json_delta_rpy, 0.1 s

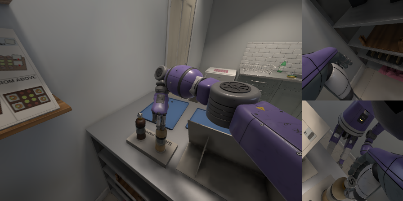R 509 -95 1099, 0 0 -100, -94 34 0, 30, tips 15 24 124, 24 69 125, 7 70 126, -10 40 66. L 304 200 654, 0 -1 -100, -96 -30 0, 96, tips 15 12 123, 21 -106 124, 4 -106 125, -13 -107 122. Base. Head -6 29. Camera 130 -9 1430, 87 -9 -48, -10 -100 0

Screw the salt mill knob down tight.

{"right": {"grip": 0.20, "thumb": {"thumb_x": 0.0, "thumb_y": 5.0, "thumb_z": 0.0}, "index": {"index_x": 0.0, "index_y": -5.0, "index_z": 0.0}, "middle": {"middle_x": 0.0, "middle_y": -1.0, "middle_z": 0.0}}}
